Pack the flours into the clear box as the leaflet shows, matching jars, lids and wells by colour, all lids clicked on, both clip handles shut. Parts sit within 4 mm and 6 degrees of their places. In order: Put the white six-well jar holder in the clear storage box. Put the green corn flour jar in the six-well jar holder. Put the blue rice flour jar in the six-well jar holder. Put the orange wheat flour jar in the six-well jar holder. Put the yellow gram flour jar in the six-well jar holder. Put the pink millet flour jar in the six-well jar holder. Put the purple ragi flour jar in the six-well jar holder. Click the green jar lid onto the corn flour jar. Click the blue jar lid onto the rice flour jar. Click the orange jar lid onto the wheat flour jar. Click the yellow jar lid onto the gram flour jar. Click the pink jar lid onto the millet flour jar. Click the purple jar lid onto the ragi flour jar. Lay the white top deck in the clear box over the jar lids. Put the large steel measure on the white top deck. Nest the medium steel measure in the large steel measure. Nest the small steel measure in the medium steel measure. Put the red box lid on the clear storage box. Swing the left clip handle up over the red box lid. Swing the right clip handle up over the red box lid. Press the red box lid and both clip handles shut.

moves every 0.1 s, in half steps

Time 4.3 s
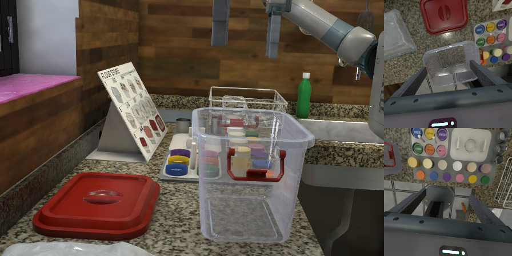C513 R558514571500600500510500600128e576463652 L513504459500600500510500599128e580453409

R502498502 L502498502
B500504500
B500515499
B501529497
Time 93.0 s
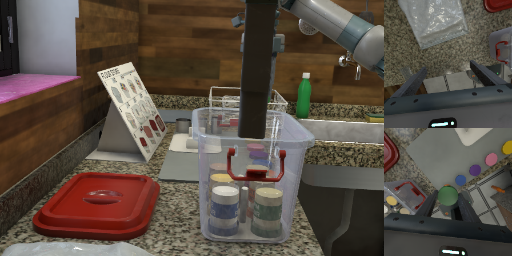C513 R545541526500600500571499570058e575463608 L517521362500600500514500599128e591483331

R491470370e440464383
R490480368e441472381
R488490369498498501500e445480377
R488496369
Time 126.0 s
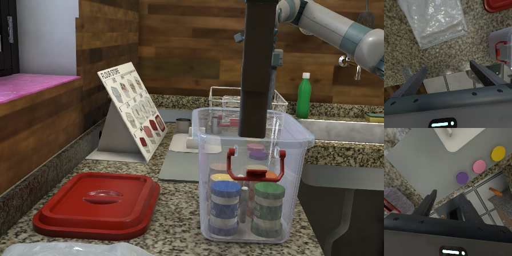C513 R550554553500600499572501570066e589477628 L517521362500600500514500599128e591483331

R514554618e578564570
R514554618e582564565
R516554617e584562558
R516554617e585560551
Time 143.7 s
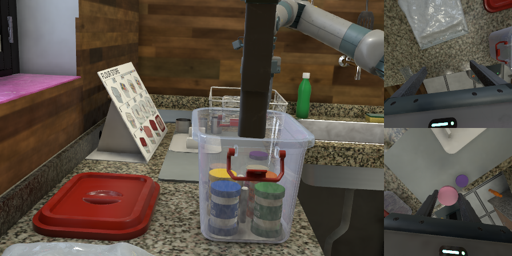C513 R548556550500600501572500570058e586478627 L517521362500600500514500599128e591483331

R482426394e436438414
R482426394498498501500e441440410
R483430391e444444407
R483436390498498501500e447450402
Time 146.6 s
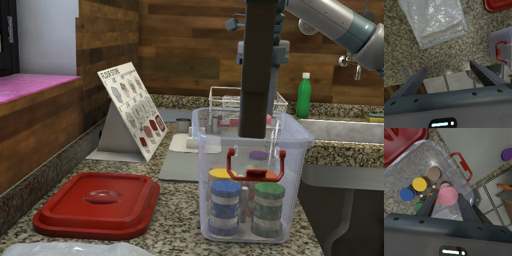C513 R539548481500600509570494571058e554461557 L517521362500600500514500599128e591483331

R514586485517500500500e478530425
R507578489513500500500
R502568495
R502556499
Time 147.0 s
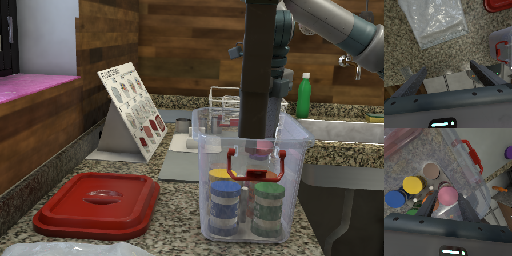C513 R540562479500598518570487570058e550466547 L517521362500600500514500599128e591483331

R503546501
R503532501
R503518501
R502506506
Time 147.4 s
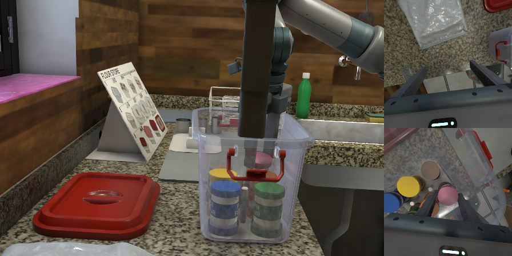C513 R540569479500598517570487570058e548470545 L517521362500600500514500599128e591483331

R503502509
R503500514498500501500
R502500512494500500500
R501502510487500500500
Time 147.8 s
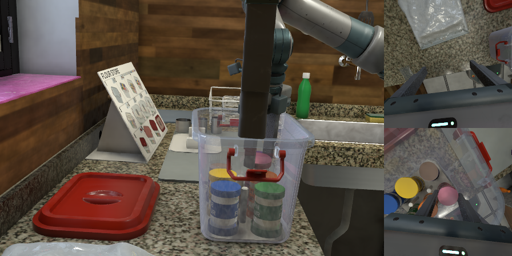C513 R540570480500599516570489571058e548470548 L517521362500600500514500599128e591483331

R502504506481500500500
R501506504477500500500
R503506501477500500500
R503506497483500500500
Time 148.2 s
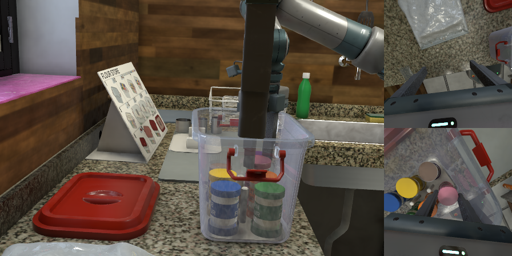C513 R540571481500600503570498572058e548473558 L517521362500600500514500599128e591483331

R504508494
R502510495
R501512497
R502522499e494510489
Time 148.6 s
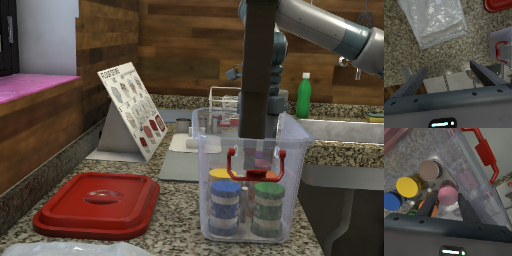C513 R540573480500600500570500572058e547475559 L517521362500600500514500599128e591483331

R503530501
R503532501
R501528502
R501516502
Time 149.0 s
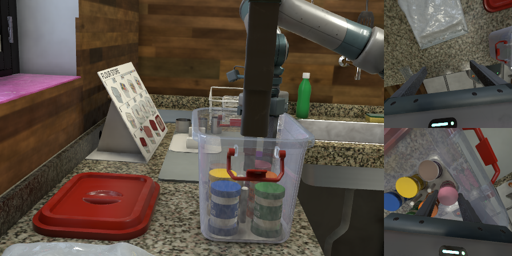C513 R540573480499600500570501572058e547474559 L518520362500600500514500599128e591483331

R503502501
R503500501
hold
hold
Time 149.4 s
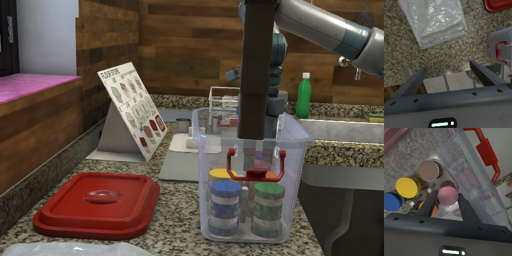C513 R540573480500600500570500572058e547474559 L517521362500600500514500599128e591483331

hold
R503500501
R503500501500500500510
R503500501500500500508
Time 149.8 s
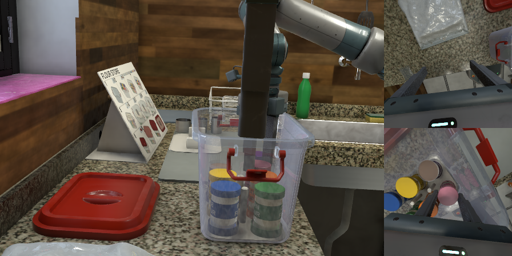C513 R540573480500600500570500572068e547474559 L517521362500600500514500599128e591483331

hold
hold
R503494501
R503470501
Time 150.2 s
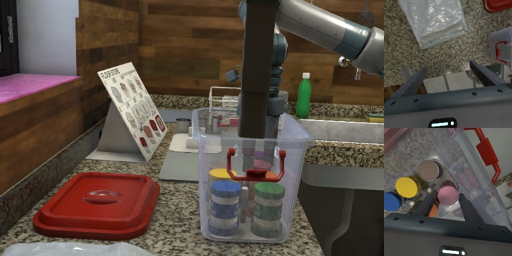C513 R540573480500600500570500572066e547474559 L517521362500600500514500599128e591483331

R501442502
R501408502
R503386503e529442511
R505372502e535436509
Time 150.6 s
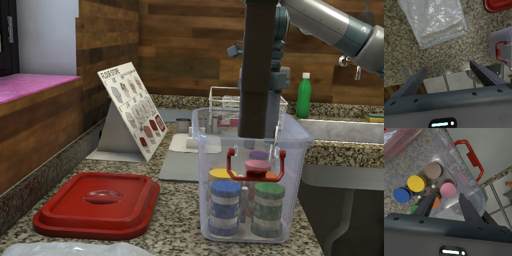C513 R540557480500600500570500572066e550467561 L517521362500600500514500599128e591483331

R505370509e536438513
R507384533
R512406566
R519440597
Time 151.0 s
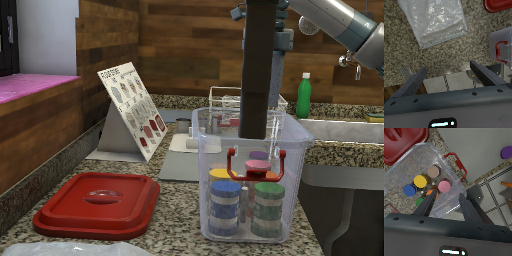C513 R541539485500600500570500572066e558457568 L517521362500600500514500599128e591483331

R523470619500502500500e542494608
R524490629e545504616
R524500629e547514615
R525514627502502499500e545524611
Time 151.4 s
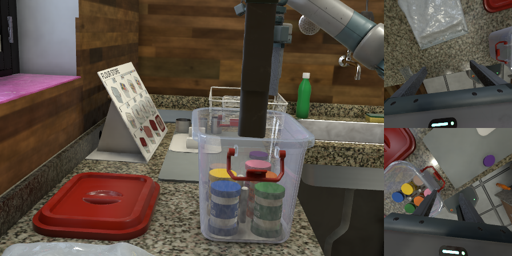C513 R545535509499600499570501571066e566457589 L517521362500600500514500599128e591483331

R524532623e546536607
R521552615e541546600
R520570607501502497500e536556591
R518582600e532562584
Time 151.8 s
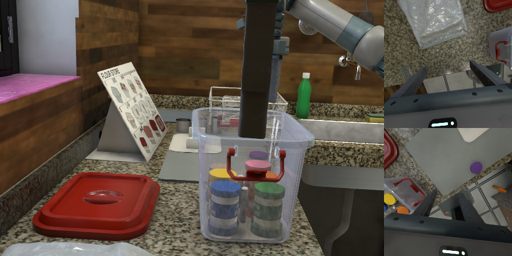C513 R548545529500600500571500570066e574464608 L517521362500600500514500599128e591483331

R518588595e532566580
R518588595500502500500e537568576
R518588595e545566573
R518590595e548572572
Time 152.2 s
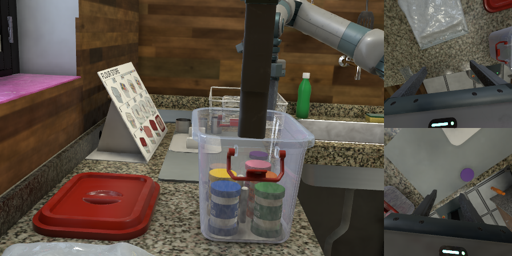C513 R551561546500600499572500569066e582476622 L517521362500600500514500599128e591483331

R518590593501502502500e550574565
R518588593e556572563
R518584589e558566556
R516572577502502499500
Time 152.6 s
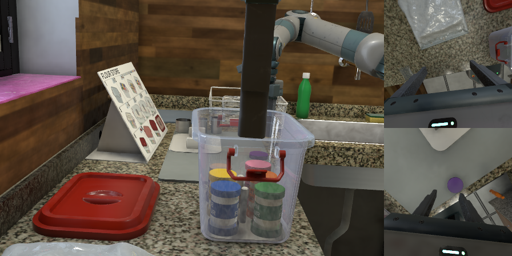C513 R554577562500600499573501569066e592489635 L517521362500600500514500599128e591483331

R513554557
R507530533
R503512514
R501502504
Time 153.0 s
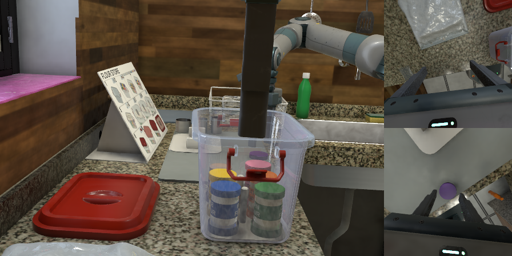C513 R555583568500600500573500568066e597495639 L517521362500600500514500599128e591483331

hold
hold
R503520501500500500510
R501540502
R501552502
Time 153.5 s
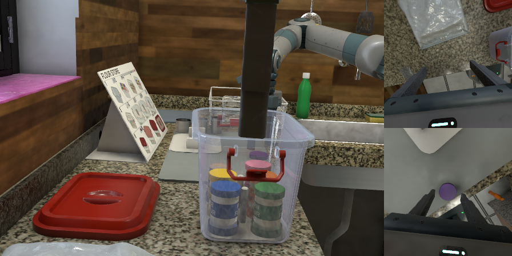C513 R555586568500600500573500568076e596496639 L517521362500600500514500599128e591483331

R501550502
R503532501
R503514501
hold
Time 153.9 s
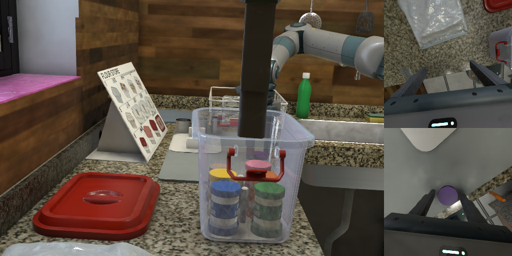C513 R555593568500600500573499568076e595500639 L517521362500600500514500599128e591483331

hold
hold
R503500501500500500460
R503500501500500500460
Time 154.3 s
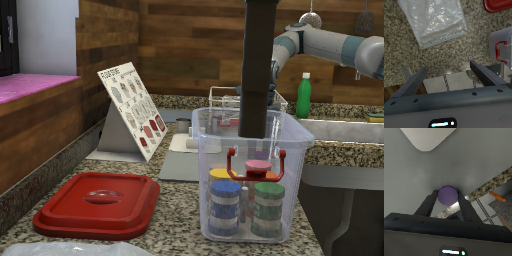C513 R555593568500600500573500568058e595500639 L517521362500600500514500599128e591483331

R503498501500500500460
R503498501500500500490
R502494499498500501490e499492496
R498472494498500501490
R495446485
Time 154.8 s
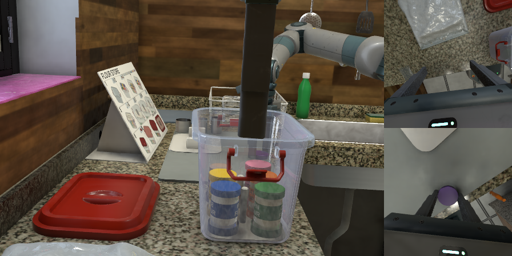C513 R555591568500600500573500568058e595499639 L517521362500600500514500599128e591483331

R484420465
R476408443
R465404425502498499500e436432444
R463404418e433428435
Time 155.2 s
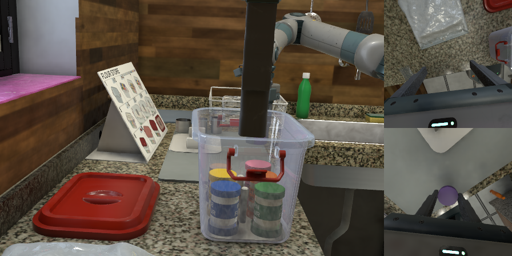C513 R551576560500600500573500568058e589490633 L517521362500600500514500599128e591483331

R462404416500498500500e438430431
R465406417e446434430
R465406417498498501500
R465406417
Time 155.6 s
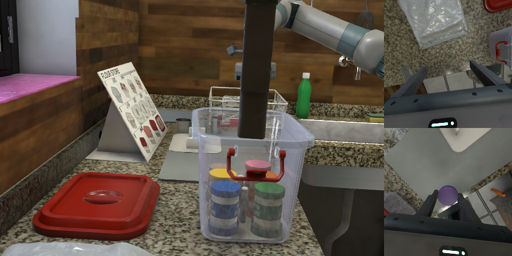C513 R543559544500600500572499569058e579477620 L517521362500600500514500599128e591483331

R463406418
R462408416501498502500e460442421
R460418410e456448411
R455432401e451456403
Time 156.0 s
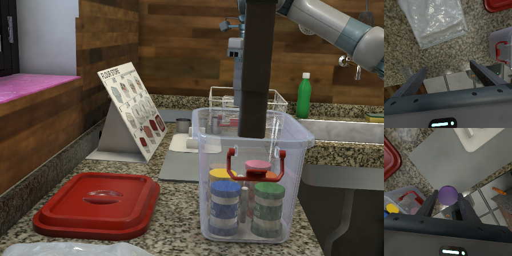C513 R536543529500600501571500570058e571467606 L517521362500600500514500599128e591483331

R452456394498498501500e445474396
R448476387e442486389
R447490385498498501500e441498385
R446496383e446502381
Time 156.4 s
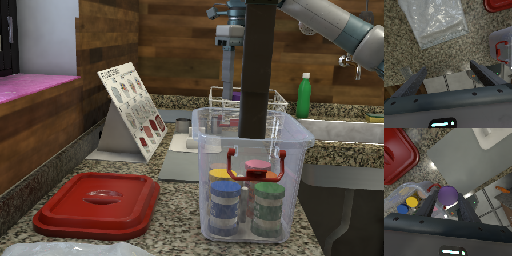C513 R527537509501600501571499571058e561463586 L517521362500600500514500599128e591483331

R446496383499498503500e450506380
R450496386e457510382
R458496404e467512399
R469498430e477512423
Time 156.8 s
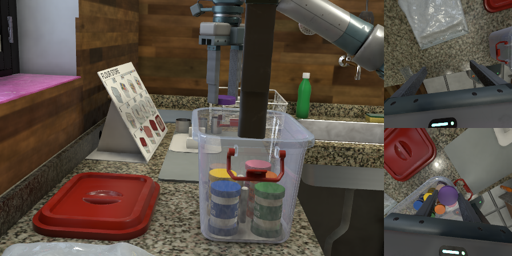C513 R517537488501600501570499571058e553464565 L517521362500600500514500599128e591483331

R482500462
hold
R500498500
hold
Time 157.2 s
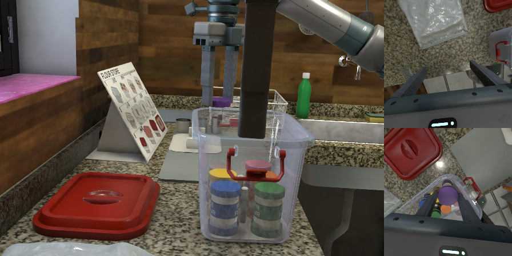C513 R515537483500600500570500571058e552464560 L517521362500600500514500599128e591483331

hold
R508518497504500501500
R513540493511500500500
R519568489515500501500
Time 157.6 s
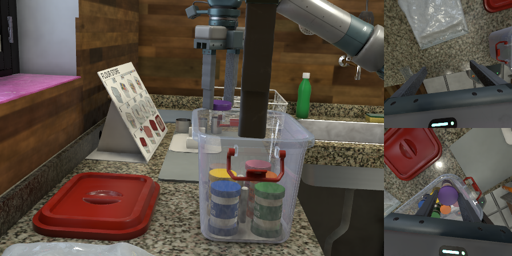C513 R516540483500600503570498571058e551465558 L517521362500600500514500599128e591483331

R521584486519500500500
R519590483519500500500e480530431
R513588483519500500500
R507576489
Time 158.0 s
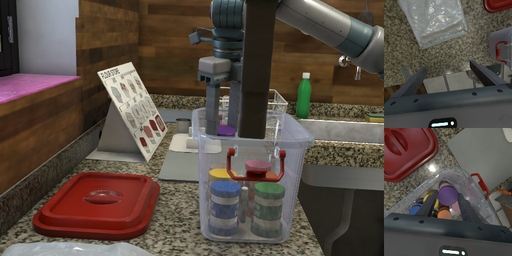C513 R518554480500599513570491571058e548470548 L517521362500600500514500599128e591483331

R505566496507500502500
R503556501
R503546501
R503532501
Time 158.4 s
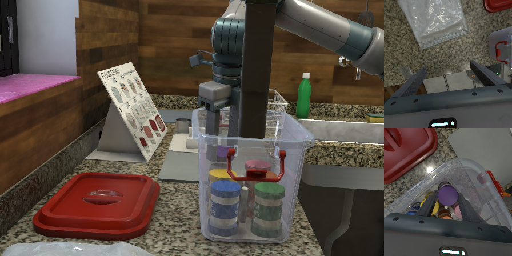C513 R519567479500598518570488570058e546476544 L517521362500600500514500599128e591483331

R503518501
R502508506
R501502510
R502500512497500499500
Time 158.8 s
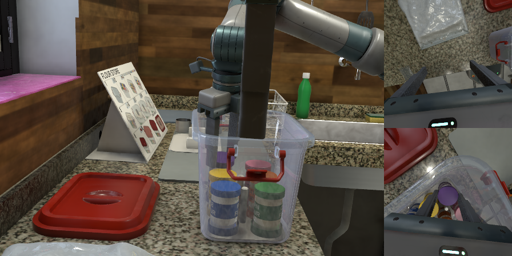C513 R519570479500598518570488570058e545477545 L517521362500600500514500599128e591483331

R502500512494500500500
R503502509487500500500
R503504508479500501500
R503504503477500500500
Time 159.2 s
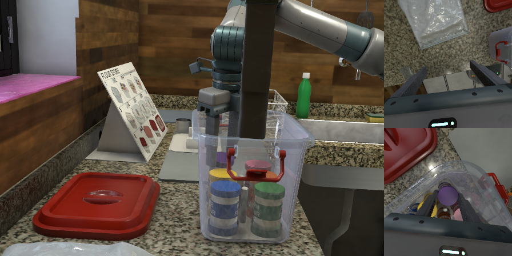C513 R519570480499599511570493571058e545478551 L517521362500600500514500599128e591483331

R503504501477500500500
R501506497485500499500
R502508495
R502510495
